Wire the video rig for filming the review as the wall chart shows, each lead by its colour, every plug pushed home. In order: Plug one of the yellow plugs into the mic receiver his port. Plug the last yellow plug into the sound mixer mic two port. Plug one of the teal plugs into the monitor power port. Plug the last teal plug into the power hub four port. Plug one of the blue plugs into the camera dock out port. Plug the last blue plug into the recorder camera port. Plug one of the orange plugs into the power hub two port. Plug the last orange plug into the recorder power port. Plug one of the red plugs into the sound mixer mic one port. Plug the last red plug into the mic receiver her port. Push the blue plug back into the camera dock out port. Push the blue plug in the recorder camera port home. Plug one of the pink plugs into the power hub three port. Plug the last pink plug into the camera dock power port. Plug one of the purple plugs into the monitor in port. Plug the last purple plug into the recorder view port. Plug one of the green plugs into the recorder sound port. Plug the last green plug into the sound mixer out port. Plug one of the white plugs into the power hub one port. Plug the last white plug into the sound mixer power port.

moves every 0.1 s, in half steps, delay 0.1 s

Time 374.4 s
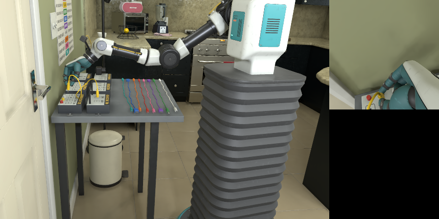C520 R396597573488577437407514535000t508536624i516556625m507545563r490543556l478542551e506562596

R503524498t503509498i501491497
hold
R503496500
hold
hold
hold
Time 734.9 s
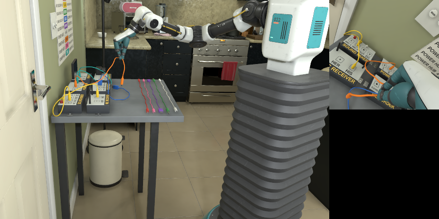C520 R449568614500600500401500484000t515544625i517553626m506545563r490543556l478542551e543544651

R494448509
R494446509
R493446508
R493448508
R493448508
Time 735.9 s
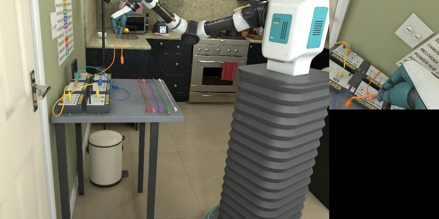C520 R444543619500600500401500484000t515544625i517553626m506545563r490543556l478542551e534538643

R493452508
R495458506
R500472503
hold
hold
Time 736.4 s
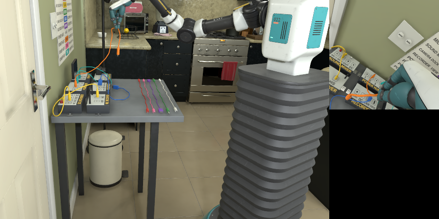C520 R443534620500600500401500484000t515544625i517553626m506545563r490543556l478542551e529536635

hold
hold
hold
hold
R506518498
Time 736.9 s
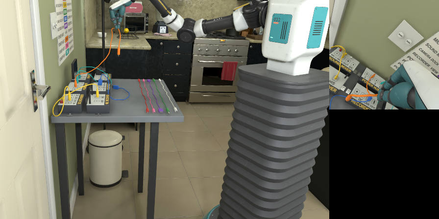C520 R443534621500600500401500484000t515544625i517553626m506545563r490543556l478542551e529536635

R509542498
R513562498
R513564498
R515566496
R512566496
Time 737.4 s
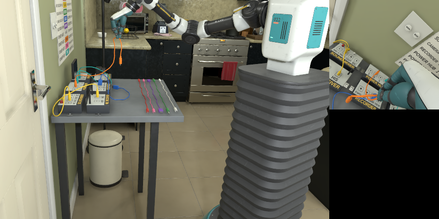C520 R445549620500600500401500484000t515544625i517553626m506545563r490543556l478542551e537538647

R512568496
R512570496500502500500
R514568495
R512566496
R512564493
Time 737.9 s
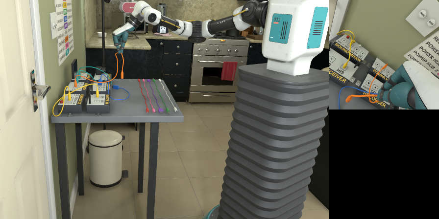C520 R447565619500600501401500485000t515544625i517553626m506545563r490543556l478542551e543538653

R513560490
R516554488
R516548485
R516542485
R515538484
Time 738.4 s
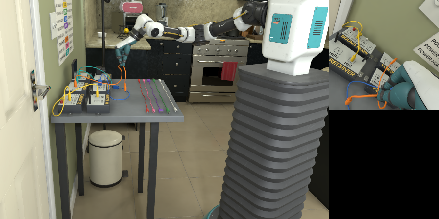C520 R450580617500600500401500485000t515544625i517553626m506545563r490543556l478542551e547544655

R515534484
R516534481
R516530481
R514528482
R515528484
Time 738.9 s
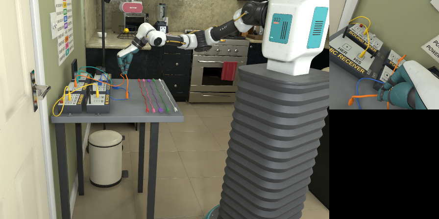C520 R453588613500600500401500485000t515544625i517553626m506545563r490543556l478542551e550550653

R515530484
R514530485
R512528486
R509526488
R507524490
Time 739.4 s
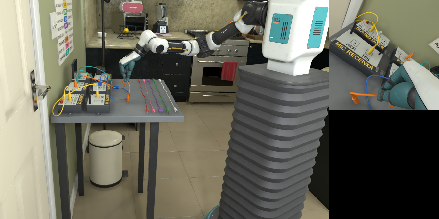C520 R456597609500600500401500485000t515544625i517553626m506545563r490543556l478542551e553558649

R507524492
R505522494
R505522496
R505520496
R505522496
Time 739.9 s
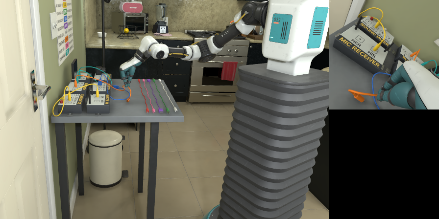C520 R457603608500600500401500485000t515544625i517553626m506545563r490543556l478542551e554562647

R503522498
R504522495
R502520496
R504520495
R505520496
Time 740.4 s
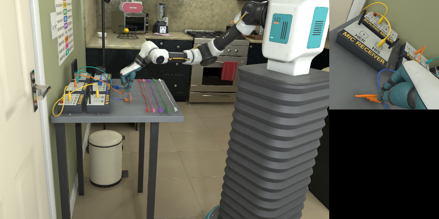C520 R458609608500600500401500485000t515544625i517553626m506545563r490543556l478542551e556565644

R505520496
R505520496
R503512498
hold
hold
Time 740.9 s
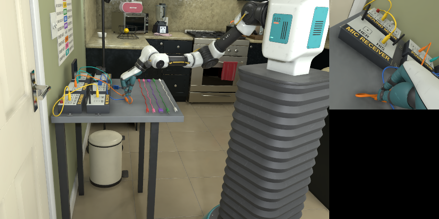C520 R458614607500600500401500485000t515544625i517553626m506545563r490543556l478542551e557568642

hold
R503484490
R501472482
R499462476
R501464474
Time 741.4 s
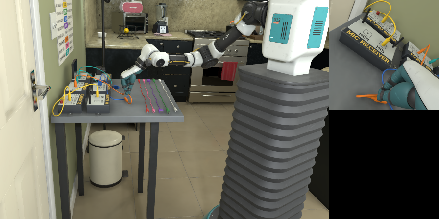C520 R458610605500600500401500485000t515544625i517553626m506545563r490543556l478542551e556568641

R502464476
R502464476
R502464476499498498500
R501464474
R502466473
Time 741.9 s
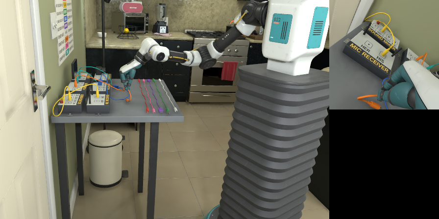C520 R458603600500600500401500484000t515544625i517553626m506545563r490543556l478542551e554568639

R504470472
R506476468
R506480465
R506482465
R507486467
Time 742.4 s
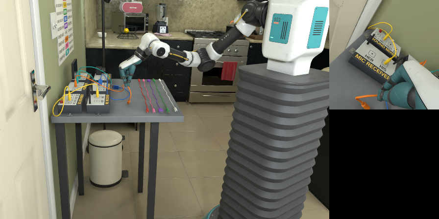C520 R459597592500600500401500484000t515544625i517553626m506545563r490543556l478542551e552570632

R507486467
R507488467
R506488468
R507492472
R504498489
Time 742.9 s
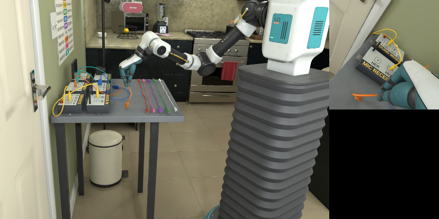C520 R460594584500600500401500484000t515544625i517553626m506545563r490543556l478542551e551574622

R502508506
R499514518
R500514520
R499514518
R499512518
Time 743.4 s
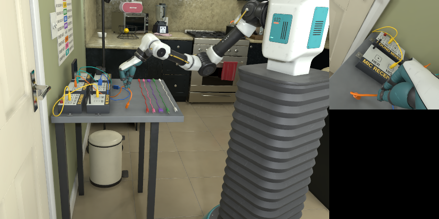C520 R460598587500600500401500484000t515544625i517553626m506545563r490543556l478542551e552574624

R498512521
R498510524
R498510527
R499510528
R500510530
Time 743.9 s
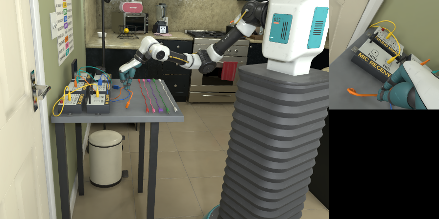C520 R459601593501600500401500484000t515544625i517553626m506545563r490543556l478542551e553572630

R499508531
R497508530
R498508527
R499508528
R499508528
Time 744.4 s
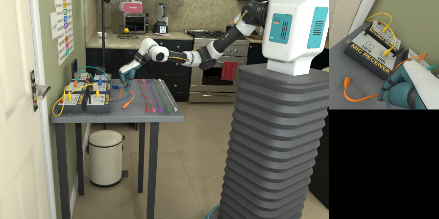C520 R458604601500600500401500484000t515544625i517553626m506545563r490543556l478542551e554568639

R497508530
R497508530
R497508530
R499510528
R499508528
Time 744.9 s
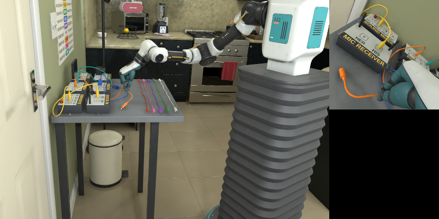C520 R457607608500600500401500484000t515544625i517553626m506545563r490543556l478542551e555565644

R499508526
R498502517
hold
hold
hold
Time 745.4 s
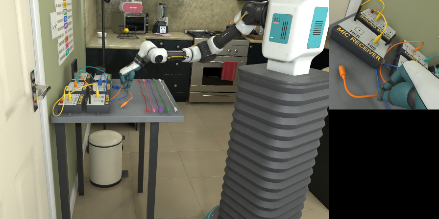C520 R456609612500600500401500484000t515544625i517553626m506545563r490543556l478542551e555562647

R503498498
R506506498
R507512500
R510518500
R510518500
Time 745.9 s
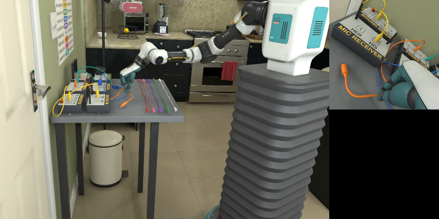C520 R457611612500600500401500484000t515544625i517553626m506545563r490543556l478542551e556563647

R510518500501500502500
R510516500
R510518500
R509518498
R509518498
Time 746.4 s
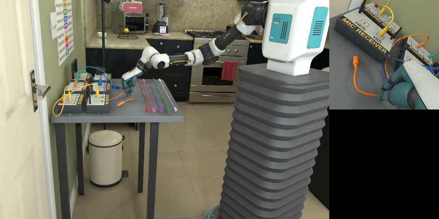C520 R459616613500600500401500484000t515544625i517553626m506545563r490543556l478542551e559565647

R509516498
R507510500
hold
hold
hold
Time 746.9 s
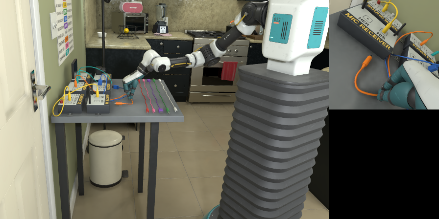C520 R460619613500600500401500484000t515544625i517553626m506545563r490543556l478542551e560567646

Rt504528487i505474487m500500501r500500501l500500501
Rt502507496i502492495m500500502r500499502l500500503
Rt501487500i499513500m500499506r500499505l501498506
Rt500476499i498523500m500499507r500498505l501498506
Rt501472499i498522499m500499504l500499503
Rt500483499i499511499m500500502r500500502l500500502
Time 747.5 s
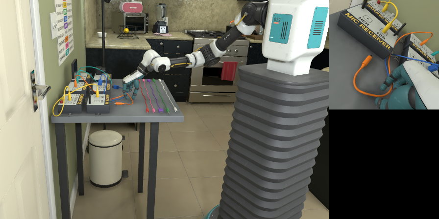C520 R460619613500600500401500484013t515529625i515570626m506544569r490541561l479540557e560567646

Rt500494500i500502500m500500505r500500502l500500502
Rt500500501r500500502
Ri500499500m500500503r500500502
Ri500499500r500500502l501499501
hold
Rr500499501
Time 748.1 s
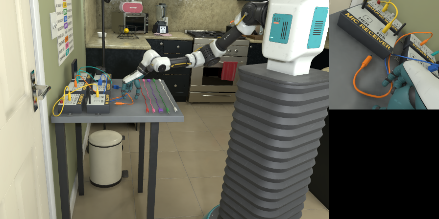C520 R460619613500600500401500484026t515519625i515575626m506544574r490541565l479539560e560567646

Rr500499501
hold
R502492499
R502484499
R502478499
R502474499
R502472499502500499500
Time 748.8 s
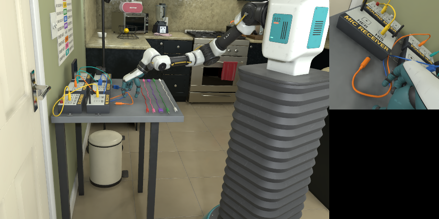C520 R460617613500600500401500484026t515519625i515575626m506544574r490540566l479539560e560566647

R499468498
R495462496
R492456496
R490452497
R489450498
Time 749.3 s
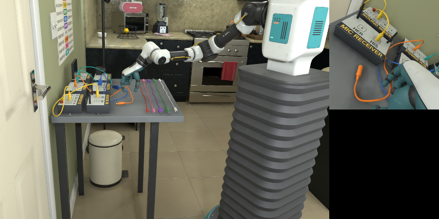C520 R459608613500600501401500484026t515519625i515575626m506544574r490540566l479539560e557561650

R490452497
R490456497
R495468496
R498482497
hold
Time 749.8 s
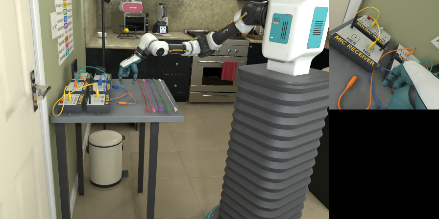C520 R457599612500600501401500484026t515519625i515575626m506544574r490540566l479539560e554556652

hold
R502498499
R502494499498502501500t500506500i500494500
R503476498498504501500
R506458498497508502500t500505500i500494500
R511458494492518506500t500505500i500494500
R514472492487526510500t500502500i500497500
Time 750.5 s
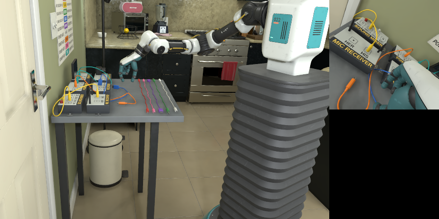C520 R457595612499600500401499487017t515524625i515569626m506544574r490540566l479539560e553553654

R518482491486530511500t500508498i501492498m500500499r500500499l500500499
R518484491484532512500t500501499i500498499m499500500r499500500l500501500
R519484488484534512500t500509498i501491498m500500499r500500499l500500499
R518484487482534513500t501514496i502486496m500500497r500500497l500500497
R518484487484534512500t502521493i503480492l501500497
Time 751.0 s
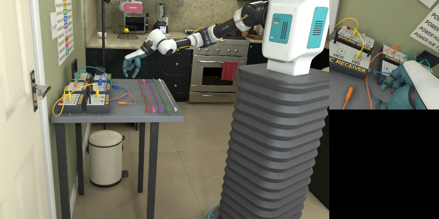C520 R460591610488599489401490513007t516530623i516561624m506544574r490540566l479539559e556545661

R517484490484532512500t499493502i498509502m500500502r500500502l500500501
R516486491486530511500m500500502r500500502l500500502
R514488492487526510500m500500502r500500502
R511490492490520507500r500500501l500500501
R510492493494514505500
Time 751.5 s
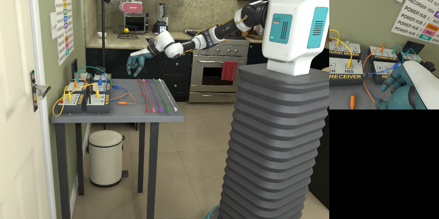C520 R463587608475595481410484540008t515530624i515563625m506544574r490540565l478539559e559548661

R506494495497508502500
R502496496
hold
hold
hold
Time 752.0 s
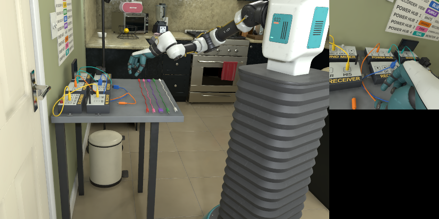C520 R464587607471594480413483546010t515529624i515564625m506544574r490540566l478539560e560551660

hold
hold
R499498496
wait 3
B501500500
B507496500
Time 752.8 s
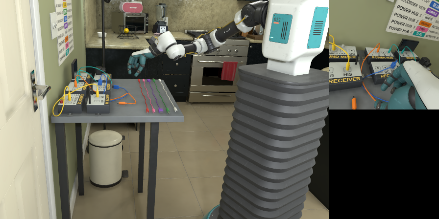C520 R464587607471594480413483546010t515529624i515564625m506544574r490540566l478539560e560553659

B518491500
B529485500
B535482500
B535482500
B528486500
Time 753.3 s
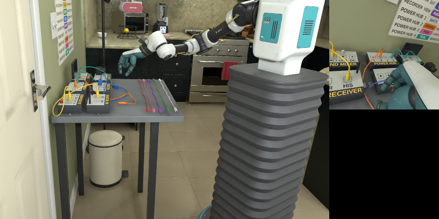C520 R450587605471594480413483546010t515529624i515564625m506544574r490540566l478539560e549554657

B516492500
hold
hold
hold
hold
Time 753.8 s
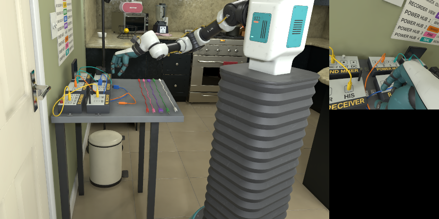C520 R445586604471594480413483546010t515529624i515564625m506544574r490540566l478539560e540551657

hold
hold
hold
hold
hold
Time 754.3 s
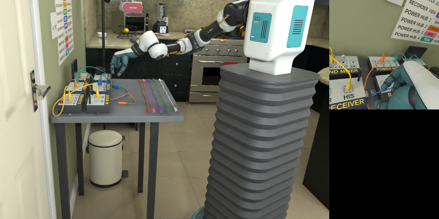C520 R444587604471594480413483546010t515529624i515564625m506544574r490540566l478539560e540553657

hold
hold
R504500495497506502500
R508500494494514505500
R513502490490522507500
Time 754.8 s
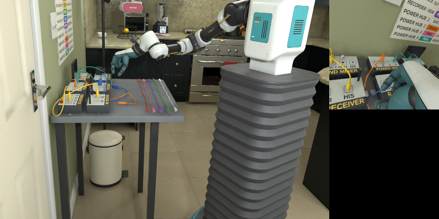C520 R445587604469593479415483550010t515529624i515564625m506544574r490540566l478539560e541555655

R514502489489526508500
R516504488486530511500
R518506487485532514500
R518506487485532514500
R518506487484532512500
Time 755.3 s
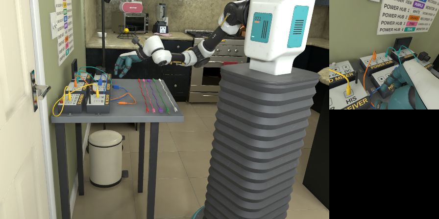C520 R448588601457587478430483569010t515529624i515564625m506544574r490540566l478539560e546568646

R518506487484534512500
R518506487484534512500
R518506487486534511500
R518506487486534511500
R518506487484532512500
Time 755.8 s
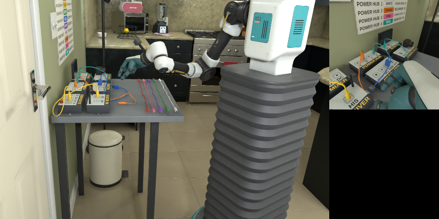C520 R451590599442580481454488588010t515529624i515564625m506544574r490540566l478539560e553582630

R518506484485532514500
R518514487485532514500
R518526487486532511500
R514552489487528510500
R512576489489522508500
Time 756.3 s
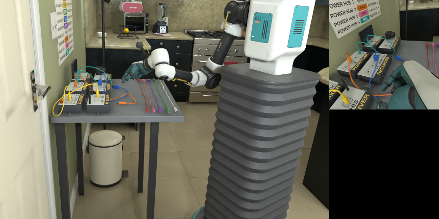C520 R455594596430571489481497598010t515529624i515564625m506544574r490540566l478539560e558588615

R508586494494514505500
R505578496
R502564499
R502548499
R502524499
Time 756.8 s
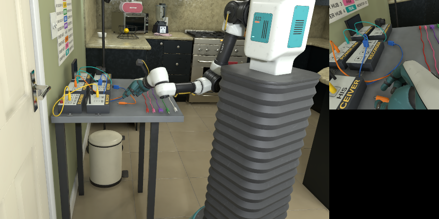C520 R456613595428569492489500599010t515529624i515564625m506544574r490540566l478539560e564591609

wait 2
R502498499
hold
R498504501
R493512508
R492518509
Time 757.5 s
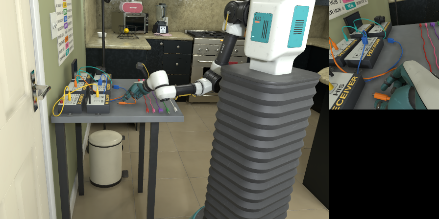C520 R456616595428569492489500599010t515529624i515564625m506544574r490540566l478539560e565591609

R493518508500500503500
R498516504
R498512501
R502510499
R500508497
